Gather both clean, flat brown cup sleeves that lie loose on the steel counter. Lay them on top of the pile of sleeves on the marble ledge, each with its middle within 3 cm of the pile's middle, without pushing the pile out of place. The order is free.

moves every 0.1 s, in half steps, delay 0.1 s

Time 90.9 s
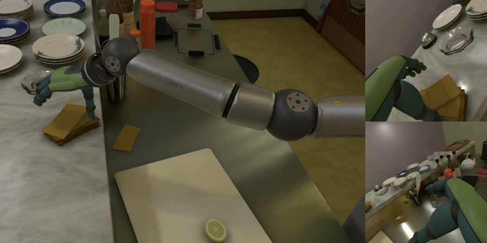C541 R591591484427552455439480577096t515488623i521606624m504606625r487607622l472604602e670614555 L444629411477597506593523473096t515511623i521396625m504395625r487395622l472399604e556600370

L556496541505500519500r500499500
L572506555508500523500
L584516565512500526500
L589526570514502524500e519532454
L585536573513502520500e512534476
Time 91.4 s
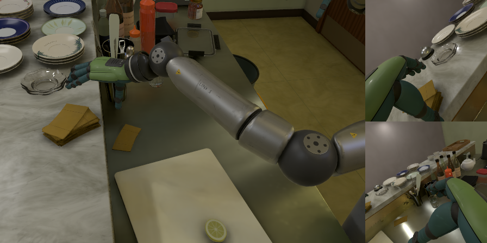C541 R591591484427552455439480577096t515488623i521606624m504606625r487607622l472604602e670615555 L460628423458590511587543476096t515513623i521394624m504394625r487393622l473399604e560607350

L579548570512502514500e507538495
L570558565512502508500
L559568561508502501500
L550578559505502493500
L537590553499500484500
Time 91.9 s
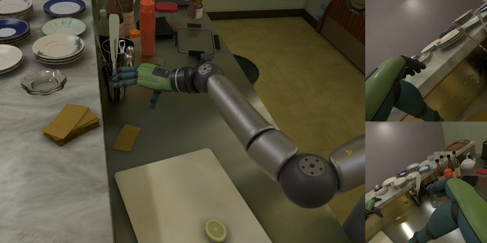C541 R591591484427552455439480577096t515488623i521606624m504606625r487607622l472604602e670615555 L480642442448583521581556480096t515513623i521394624m504394625r487393622l473399604e563618349

L522596545494500477500e492522548
L504598534489500471500e488512553
L490594526485500468500e488508561
L480586515484500464500
L473578509484500464500
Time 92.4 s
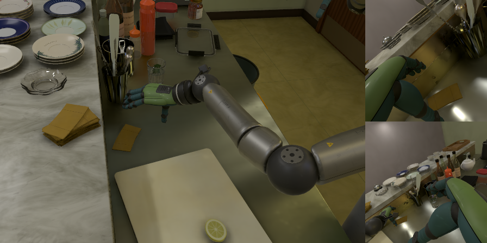C541 R591591484427552455439480577096t515488623i521606624m504606625r487607622l472604602e670614555 L485668453468593515591535477096t515513623i521394624m504394625r487393622l473399604e560624362

L468568503483498468500
L470558501485498472500
L473550498488500478500
L477538496491500485500
L487520496
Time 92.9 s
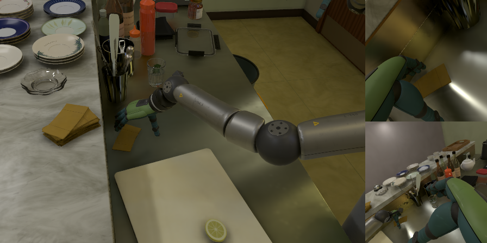C541 R591591484427552455439480577096t515488623i521606624m504606625r487607622l472604602e670614555 L478687453496600502597504474096t515513623i521394624m504394625r487393622l473399604e559625382

L496506499500500498500
hold
hold
L498500500t500497501i500503501m500504500r500503500l499500500
L494502501t500496501i500505501m500502500r500504500
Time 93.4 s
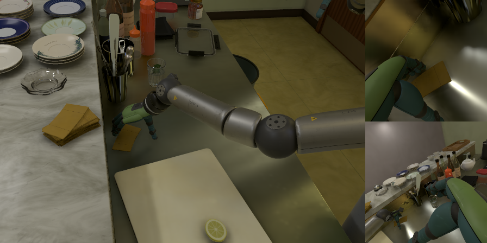C541 R591591484427552455439480577096t515488623i521606624m504606625r487607622l472604602e670614555 L477689453500600500597500474096t515512623i521394624m504394625r487393622l473399604e560626386

L492504501t500492502i500507502m500502500
L490504502t500498500i500501500m500501500
L490506500t500501500i500498500
L490506502500502502500
L490506502
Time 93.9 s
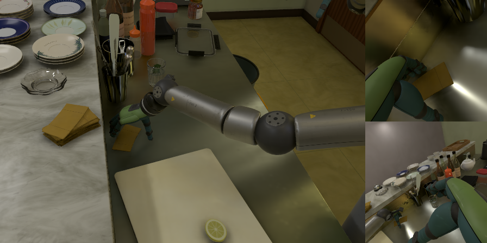C541 R591591484427552455439480577096t515488623i521606624m504606625r487607622l472604602e670614555 L475690453499600500597501474096t515508624i521398625m504397625r488397622l472401605e560626389

L492506499
L496510501
L498512502
L500512500
L500510498
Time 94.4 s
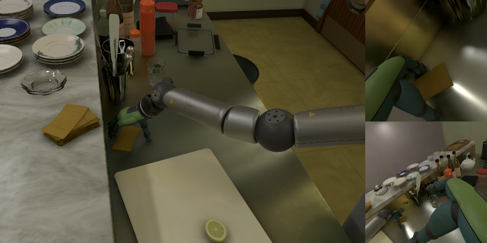C541 R591591484427552455439480577096t515488623i521606624m504606625r487607622l472604602e670614555 L473693454499600500596501473096t515509624i521397625m504397625r488397622l472401605e561627392

L500512498
L500500500
hold
hold
hold
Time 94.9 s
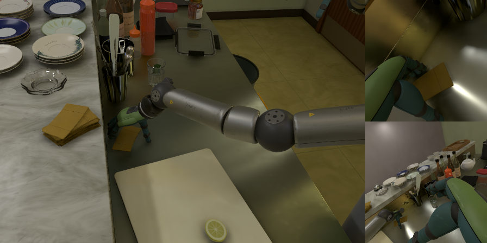C541 R591591484427552455439480577096t515488623i521606624m504606625r487607622l472604602e670614555 L473693453499600500596502474096t515509624i521397625m504397625r488397622l472401605e561627392

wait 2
Lt500495500i500502500m500505500r500503500l500504502
L502500498t500490500i500508500m500510500r500509500l500509504
Lt500488500i500511500m500513500r500511500l500511504
L500500500t500488500i500511500m500513501r500511500l500511502
Lt500487500i500511500m500512500r500511500l500511500
Lt500486500i500511500m500512500r500511500l500511500
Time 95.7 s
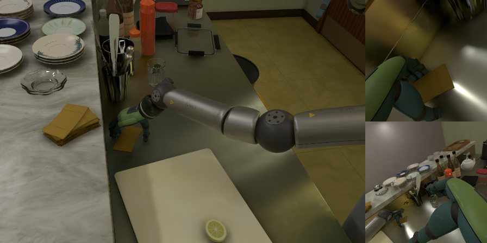C541 R591591484427552455439480577096t515488623i521606624m504606625r487607622l472604602e670614555 L473693453499600500596501473072t515497624i521410626m504411625r488409622l472414610e561627392

Lt500488500i500510500m500512500r500512500l500505500
Lt500489500i500511500m500511500r500512500l500505500
Lt501500500i500500499m500500499r500505500l500500499
Lt501494499i500504499m500503499r500504500l500502500
Lt501492499i500504499m500503499r500503500l500502500
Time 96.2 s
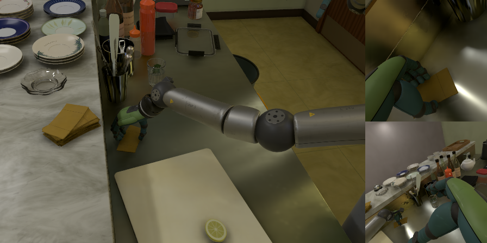C541 R591591484427552455439480577096t515488623i521606624m504606625r487607622l472604602e670614555 L473692453499600500596501473044t515483624i521424626m504424626r488426622l472425609e561627392

Lt501491499m500504500l500503500
Lt501490499i500504500
Lt501489498m500505499
Lt501488498i500505499
L502500500
L506486499501500504500
L510468500504500512500
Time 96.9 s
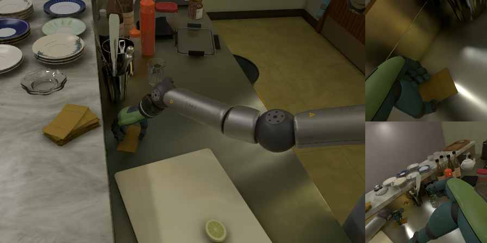C541 R591591484427552455439480577096t515488623i521606624m504606625r487607622l472604602e670614555 L474692453499600500596501473043t515482624i521425625m504423625r488429622l472427609e561627391

L516452501509502519500
L520442499512502524500
L522432498515502530500
L524422498517504532500
L524414496517504532500e505490430
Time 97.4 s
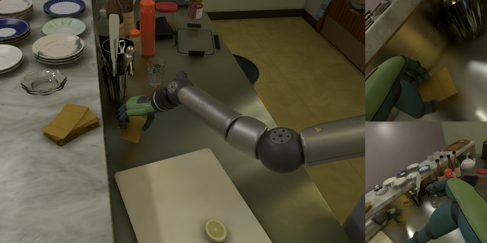C541 R591591484427552455439480577096t515488623i521606624m504606625r487607622l472604602e670615555 L477679454479597509594522474043t515482624i521425625m504423625r488429622l472427609e560626373

L521408490515504532500e506486438
L514402488513504528500e507482444
L507400483510504525500e506478452
L500398476505504519500
L491400469502504512500
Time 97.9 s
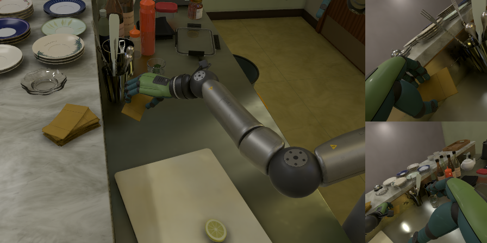C541 R591591484427552455439480577096t515488623i521606624m504606625r487607622l472604602e670615555 L481652451454586522582551475043t515482624i521425625m504423625r488429622l472427609e561622357

L477406459497504507500
L463414449494504501500
L450426441491504495500e498448478
L441444437488504492500e498450488
L432460430488502486500e496456501
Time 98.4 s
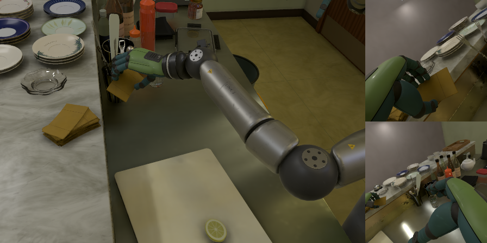C541 R591591484427552455439480577096t515488623i521606624m504606625r487607622l472604602e670615555 L473628439450584521579554470043t515482624i521425625m504423625r488429622l472427609e561610349

L423476426487502482500
L421494428486502478500
L422506432488502476500
L434516442490502477500
L443524453493502481500
